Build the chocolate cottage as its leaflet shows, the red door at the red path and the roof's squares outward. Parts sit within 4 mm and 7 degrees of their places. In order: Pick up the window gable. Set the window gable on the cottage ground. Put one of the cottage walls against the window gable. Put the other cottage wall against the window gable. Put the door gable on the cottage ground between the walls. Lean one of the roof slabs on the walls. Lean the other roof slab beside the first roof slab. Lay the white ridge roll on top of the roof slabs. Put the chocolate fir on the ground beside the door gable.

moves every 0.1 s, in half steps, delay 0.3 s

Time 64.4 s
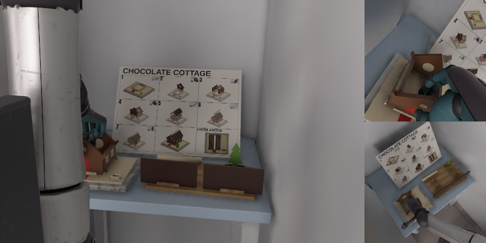C516 R437582471498600503520497598022t515528625i524566626m507565626r490541566l479539560e458490367

R507436497499500498500
R525432493
R548438490
R582454484
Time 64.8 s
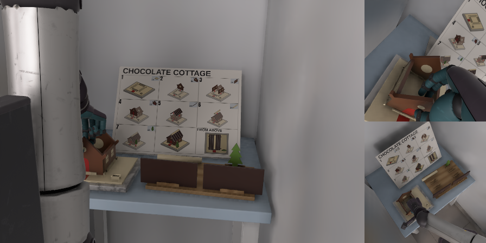C516 R437578471498600503520497598022t515528625i524566626m507565626r490541566l479539560e458489364

R613470479
R633486475
R641498474500498500500
R643508473499498498500
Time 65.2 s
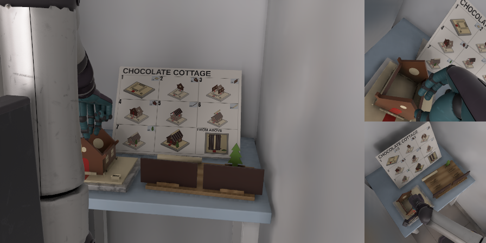C516 R444569470499600503520498598022t515528625i524566626m507565626r490541566l479539560e459489359

R643514473
R643518473
R643520473499500498500
R643520473
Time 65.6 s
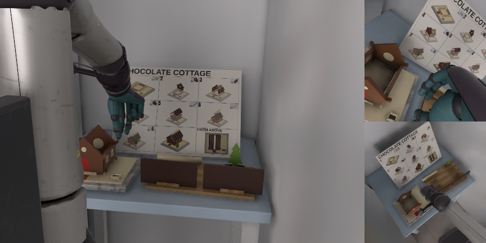C516 R469568466499600502519498598022t515528625i524566626m507565626r490541566l479539560e459488354

R644520475
R644520475499498498500
R643520473
R643516473
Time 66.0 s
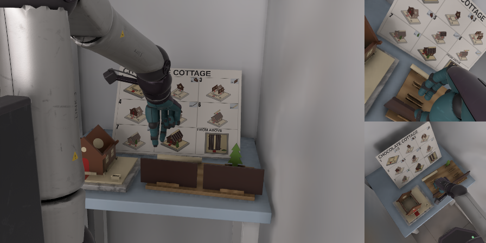C516 R489571462499600502519498598022t515528625i524566626m507565626r490541566l479539560e460488356

R640516472499500498500
R631516476
R613520479499500498500
R581520485
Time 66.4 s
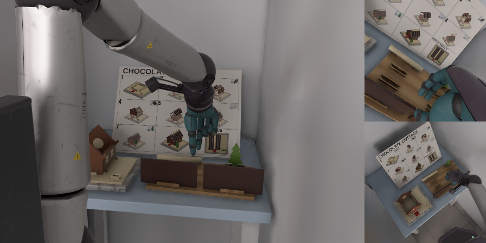C516 R513574458499600501518499598022t515528625i524566626m507565626r490541566l479539560e464489363

R547518488
R521510493
hold
hold
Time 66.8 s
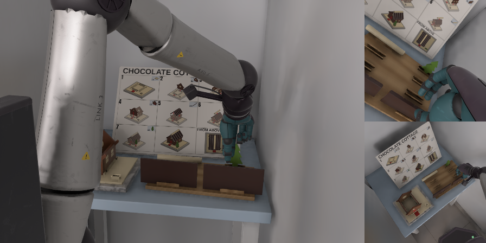C516 R532577455500600501518499598022t515528625i524566626m507565626r490541566l479539560e472491371

hold
hold
hold
R497500499
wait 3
R497504499
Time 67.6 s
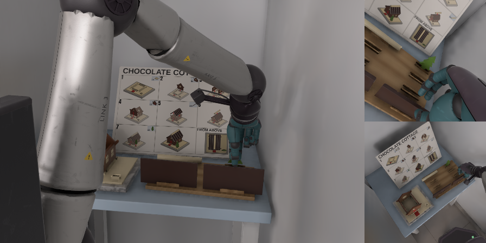C516 R535579454500600501518499598022t515528625i524566626m507565626r490541566l479539560e474492372

R497512499
R497526499498500501500
R497536499t500506500i500495500m500494500
R499536498
R499530498t500506500i500494500m500494500
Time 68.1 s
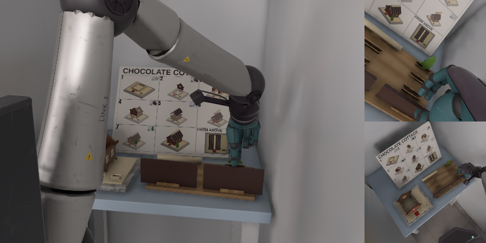C516 R535580454500600501518499598022t515528625i524566626m507565626r490541566l479539560e474492372

Rt500505500i500494500m499494500
Rt500505500i500494500m500494500
Rt500505500i500494500m500494500
Rt500501499i500494499m500499499
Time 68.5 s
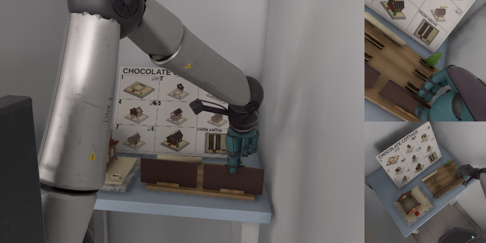C516 R535585455500600500518500598012t515534625i524561626m507560626r490541566l479539560e476493374

Rt501506498i500498499m499497498
Rt501512496i499496498m499495497r500500498l500500498
R499496498t502519494i498494497m499492497r500500497l501500497
R499488498i498492497m500492496
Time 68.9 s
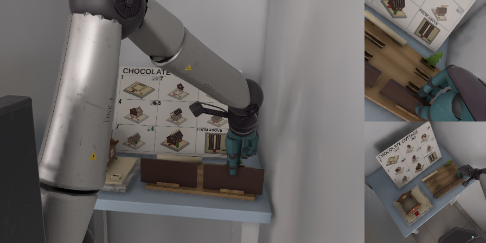C516 R534586455500600500518500598005t515535625i524555626m507555626r490541566l479539560e476493374

R499466498t502517494r500500497l501501497
R497436499m500491496r500500497
R496404500l500500498
R493378499r500500497l500500498
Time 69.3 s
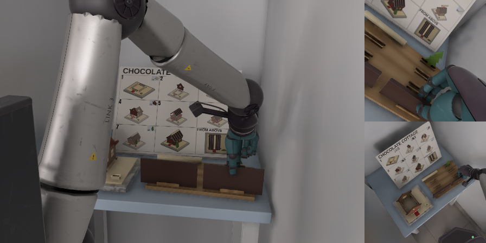C516 R534586455500600500518500598003t515537625i524556626m506555626r490541563l479539557e476493374

R494360501
R493354499r499500497l500501498
R486362502501496502500
R476382504504492505500
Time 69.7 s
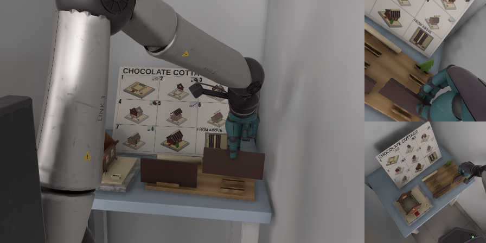C516 R534573455500600500518500598003t515537625i524555626m507555626r491540560l479540555e472491370

R458414509508482508500r500501498l500501498
R438450514513472510500
R421480519516464513500
R409498522519458514500r500502499
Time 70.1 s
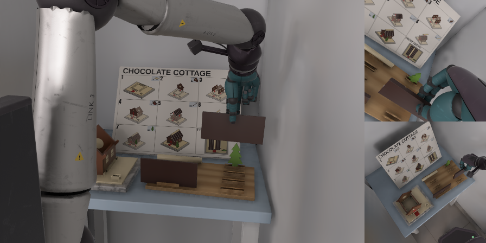C516 R532551455500600501516499599003t515537625i524555626m507555626r490540558l479541553e468490366

R408506524520456515500
R406508525520456515500
R406508525522456515500
R406508525522456515500
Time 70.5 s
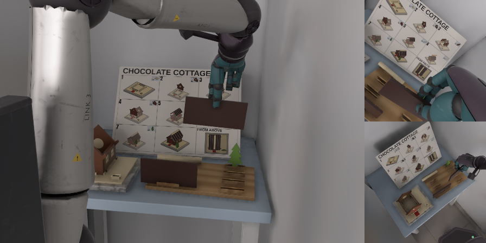C516 R520545459493599508499492600003t515537625i524555626m507555626r490542556l478541551e467489364

R406508525522456515500
R406510525521456517500
R406510525521456517500
R406510525520456515500
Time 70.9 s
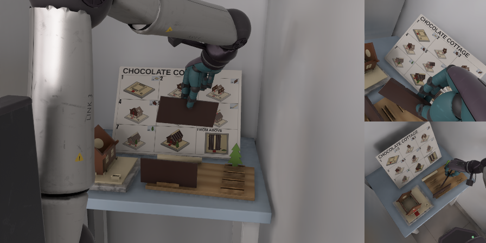C516 R504546464482597516475480595003t515537625i524555626m507555626r490543556l478541551e467490364

R406508525520456515500
R407508527520456515500
R407508527520456515500
R407510527521456517500
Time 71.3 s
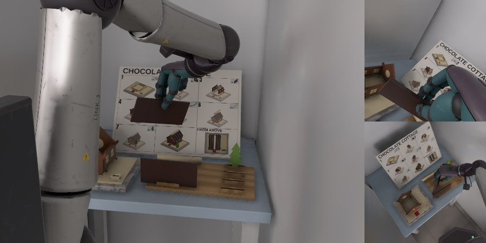C516 R486548469467592521452465581003t515537625i524555626m507555626r490543556l478541551e470491369

R407510527521456517500
R407510527521456517500
R407510527520456515500
R407512527520456515500
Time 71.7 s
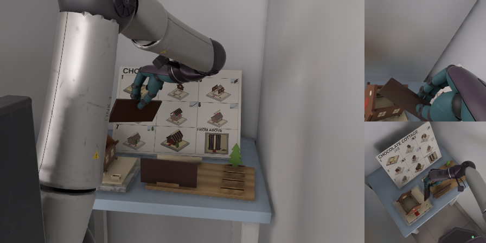C516 R472549473456587521439454564003t515537625i524555626m507555626r490543556l478541551e474492374

R409522526520456515500
R411540525520456515500
R419564524520460515500
R427584523519462514500
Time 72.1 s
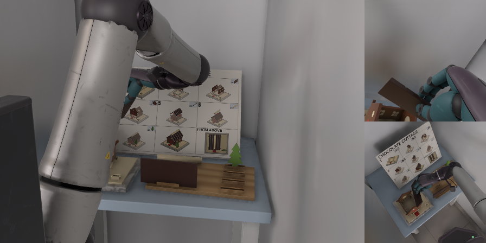C516 R456551478443581518430442542003t515537625i524555626m507555626r490543556l478541551e478496383

R444584517516470511500
R463568510509480507500
R480542504506490504500
hold
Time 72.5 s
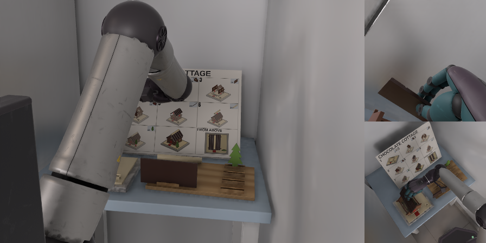C516 R440562483433573510428432515003t515537625i524555626m507555626r490543556l478541551e483507400

R499506498501498502500
R501500497
hold
hold
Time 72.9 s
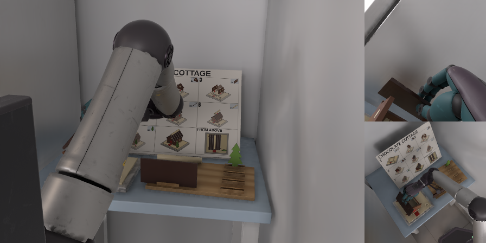C516 R437569484430571508429430508003t515537625i524555626m507555626r490543556l478541551e485510405

hold
hold
R503498497
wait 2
R502500499501500502500
R502502499502502506500
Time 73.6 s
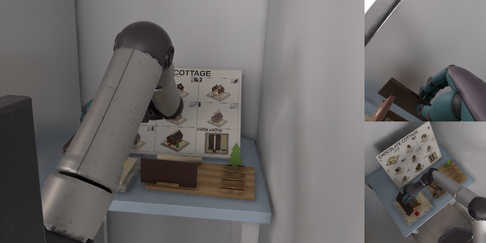C516 R437569484430571508430429508003t515537625i524555626m507555626r490543556l478541551e485511405

R504506500504502509500
R504510498505502511500
R502514499
R501516497
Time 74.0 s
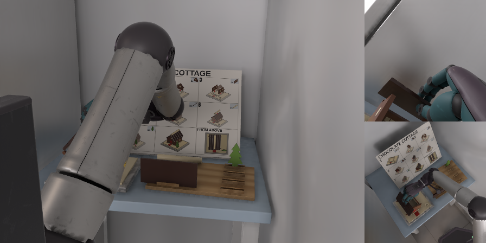C516 R437570484429570509431428507003t515537625i524555626m507555626r490543556l478541551e485511405

R501516497
R501514497
hold
hold
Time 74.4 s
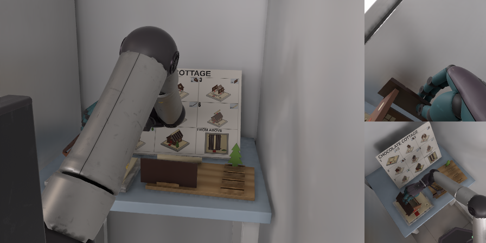C516 R437572484426567510434425507003t515537625i524555626m507555626r490543556l478541551e487513406

hold
hold
hold
Rt501512496i499494498m499493497
R502498499t500504499i500498499m499498499
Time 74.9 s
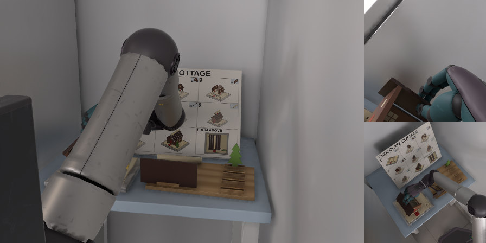C516 R437574484426567510434425507005t515537625i525557626m507557626r490543556l478541551e487513407

Rt500499500i500501500m500501500
Rt500497500i500503500m500503500
R501498497t500495500i500505500m501505500
Rt500490499i499510499m500511499r500498504l500500503
Rt500493500i499507500m499508499r500499504l500499503
Rm499504499r500498507l501498506
Rl500499504
R503494497r500500504l500500503
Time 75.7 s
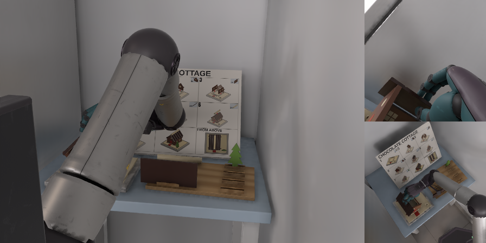C516 R437574484426567510434425507022t515529624i524565625m507566625r490541559l478541553e487513407

R511488495r500500502l500500502
R523480492500504500500r500500502
R536472489497512497500
R546472485491520493500r500500502l500500501
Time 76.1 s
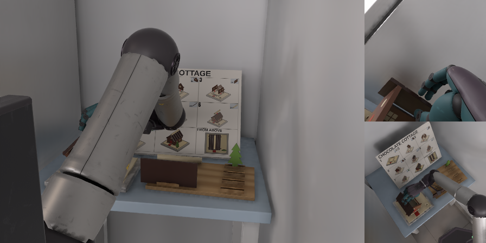C516 R438573484426567510434425507023t515528625i523566626m506566625r490541564l478540557e487513406

R549476481484530489500
R547482478481538486500
R546486476480542485500e467446434
R546490476480542485500l501499501
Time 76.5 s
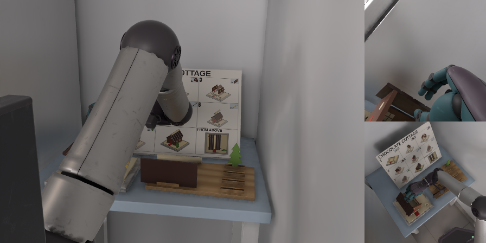C516 R443570483428569513433427514023t515528625i523566626m506566625r490541566l478540559e488510403

R546494476478542485500
R548500475478544485500
R550504474478544485500
R552506475480544485500
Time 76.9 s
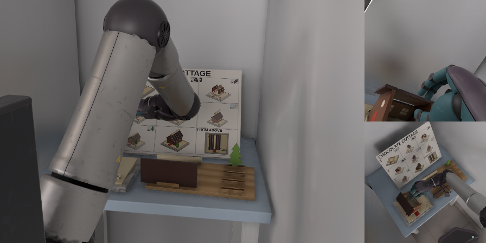C516 R451568480438576521433436537023t515528625i523566626m506566625r490541566l479539559e483501392

R552508475480542485500
R552508475478542484500
R550510474478542484500
R551510476478544484500
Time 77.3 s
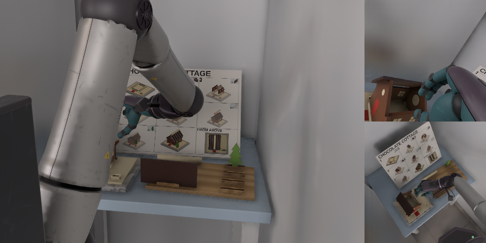C516 R461569476452584525442448563023t515528625i523566626m506566625r490541566l479539560e476494379

R551510476480544485500
R552510475480544485500
R552510475480542485500
R552508475478544484500
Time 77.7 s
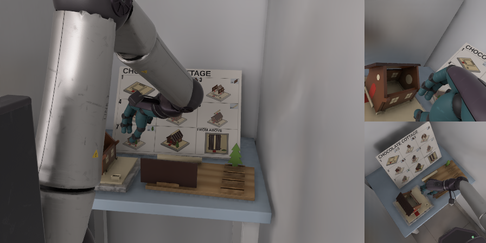C516 R469571472464590524454461580023t515528625i523566626m506566625r490541566l479539560e472492372

R551508478478544484500
R550508479478544484500
R548508479479542483500
R546508480479542483500
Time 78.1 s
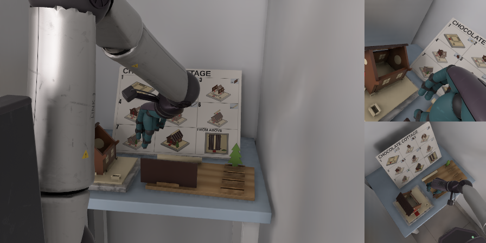C516 R479574468480596519476476594023t515528625i523566626m506566625r490541566l479539560e465489364

R544506481479542483500
R543508484480542485500
R539510485481538486500
R534514488486532488500
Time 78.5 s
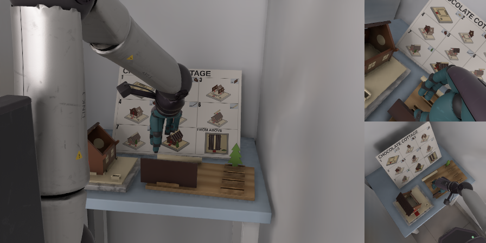C516 R486575465491599511495488599023t515528625i523566626m506566625r490541566l479539560e463489361

R522516490491520493500
R513514494496512495500
hold
hold
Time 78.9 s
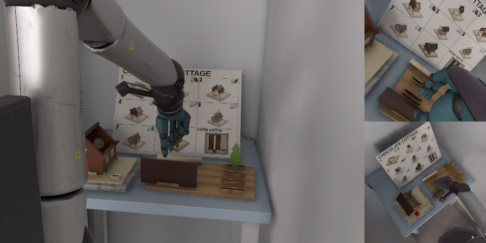C516 R493578462500600502516498599023t515528625i523566626m506566625r490541566l479539560e461489360

hold
hold
R499506498498500501500
R499514498
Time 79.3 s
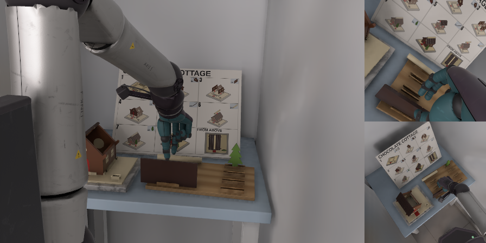C516 R494579462501600501518499598023t515528625i523566626m506566625r490541566l479539560e461489360

R500528500
R500538500t500506500i500494500m500495500
R500538500498500501500
R499530498t500506499i500493499m500495500
R501516497t500506499i500493499m500495500
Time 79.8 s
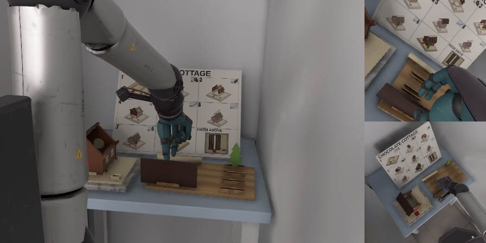C516 R494581462501600500518500598023t515528625i523566626m506566625r490541566l479539560e462489361

R501508497t500505500i500494500m500495500
Rt500503500m500495500
Rt500498500i500501500m500495500
Rm500497500
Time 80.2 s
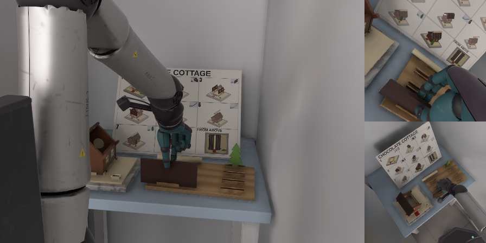C516 R494586462500600499518501598008t515535624i524557625m506559625r490541566l479539560e463489365

Rt500507498i499495499m500498499r500500499l500500499
Rt501515496i499492498m499497498r500500497l500500498
R499498498t501520494i498490497m499495497l501500497
R499492498t501517494m499494496r500500497
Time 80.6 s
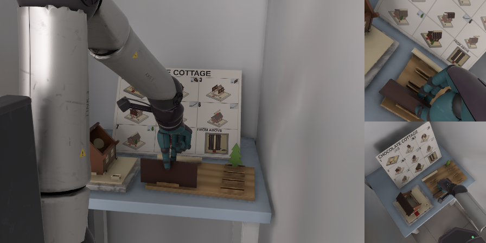C516 R494586462500600499518501598007t515534624i524557625m507555626r490541566l479539560e463489365

R497484499502502499500i498491496m500493496r500500497l501501497
R492470501502510499500
R483460505504520498500t502515495r500500497l500500498
R470456511503532497500r500500497l500500498
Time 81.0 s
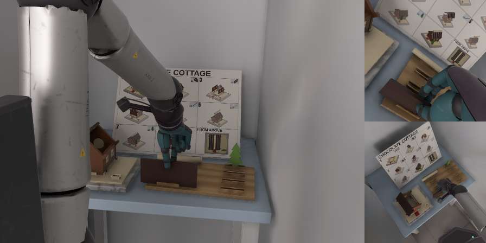C516 R494586462500600499518501598003t515537624i523555626m506556625r490540563l479539557e463489364

R461456517504540494500
R454460520504546494500r500501497l500501498
R451464523506548493500
R449468524506550493500
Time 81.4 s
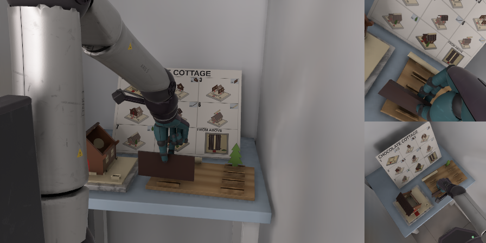C516 R490580463502600500530499595003t515537624i524555625m507556625r490540560l479539554e460489361

R448470525508550492500r499501498l500501499
R446470526508552492500
R446470526508552492500
R446472526506550493500
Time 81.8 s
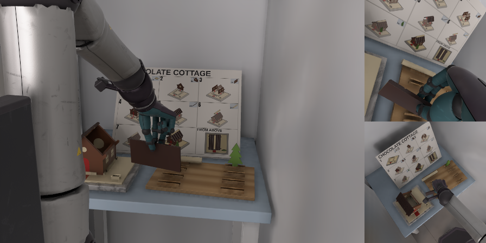C516 R483576467505600501551496586003t515537624i524555625m507556625r491541558l479540552e458489360

R445472524506550493500
R445472524506550493500
R445472524506550493500
R445474524506550493500
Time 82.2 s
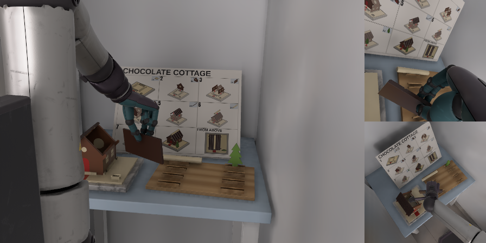C516 R473570472510599503575490565003t515537624i524555625m507556625r490542556l478541552e455490369

R445474524504550494500
R444474522504550494500
R447474523504548494500
R449480522504548494500
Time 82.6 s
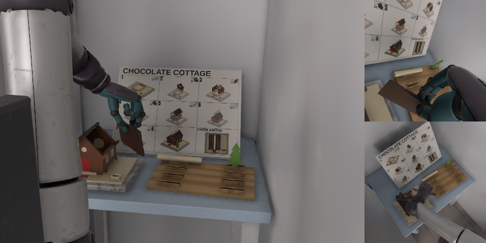C516 R464566476515599503590485540003t515537624i524555625m507556625r490542556l478541552e449493379

R450486521506548493500
R456500519504546494500
R463512516504540494500
R474518511503528497500
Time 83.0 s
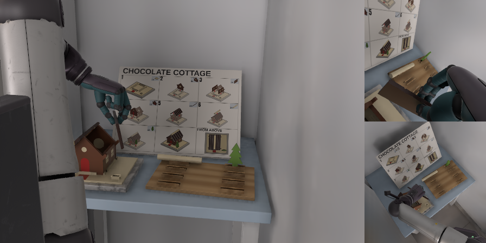C516 R456563480519598500597482517003t515537624i524555625m507556625r490542556l478541552e443497388

R485518505502518499500
R496512500
R501506497500504500500t503515495i498491497r500501499l500501499
R502500499
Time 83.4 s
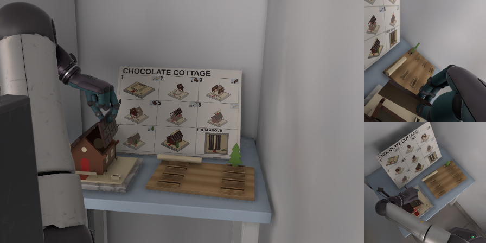C516 R449564483522598498597478492003t515537624i524555625m507556625r490542556l478541552e436506400

hold
hold
hold
R501500497502500499500
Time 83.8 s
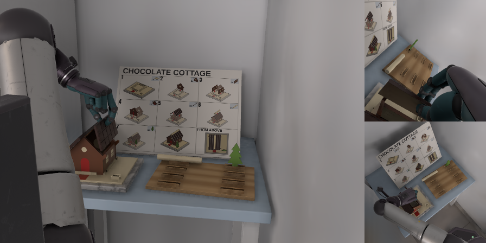C516 R449565483522598497597478489003t516537624i524555626m507556625r490543556l478542551e435507401

R500502496504502498500
R500506496
R500510496504504498500
R501514497
R501516497
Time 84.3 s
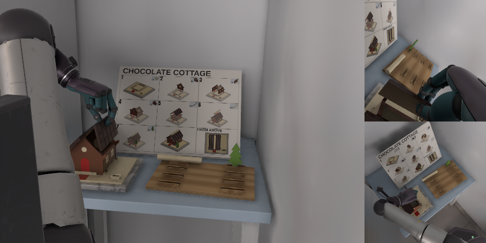C516 R449566483522597498597478489003t516537624i524555626m507556625r490543555l478542551e435507401

R501514497
R501512497
hold
hold
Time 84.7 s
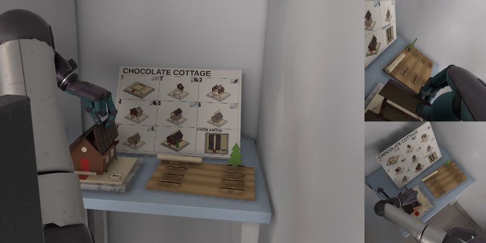C516 R449568483523597499596477487003t516537624i524555626m507556625r490543555l478542551e435507401

hold
R497502499501500502500t502512496i498492497m499495498
R495502498501500506500t501504499i499497499m500498499
R488502498501500508500t500499500i500501500m500501500
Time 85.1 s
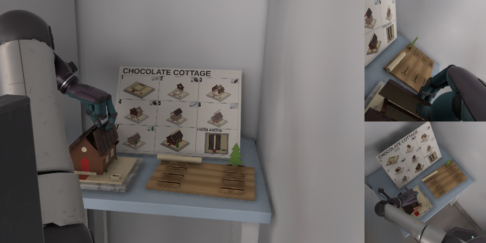C516 R449569483523597499596477487003t516537624i524555626m507556625r490543555l478542551e435507402

R487502499501500513500t500497500i500503500m500503500
R485498500501500513500t500496500i500506500m500506500
R485492500501500513500t500492499i501512499m500510500r500499504l500498503
R487484499503500512500i500509500m500507501l500499503
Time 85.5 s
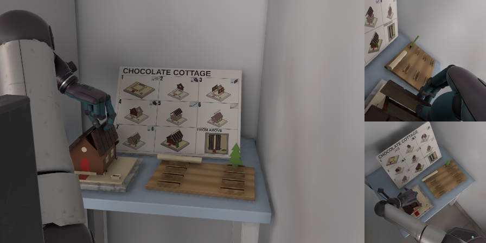C516 R447570483521598499597479487005t516535625i524555626m507556625r490543555l478542551e435507402

R488478498503500512500t500496500i500505500r500498507l501498506
R493476499502500510500m500501500r500499503l501499503
R497480497t500501501i500499500
R501486497t500501500r500500502l500500502
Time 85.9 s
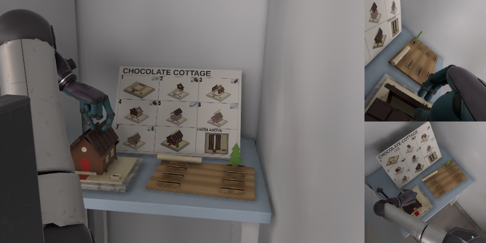C516 R444569484513599500598487486023t515527624i524566625m507565625r490542559l478541553e436507401

R501492497r500501503
hold
Rr500500502l500500502
hold
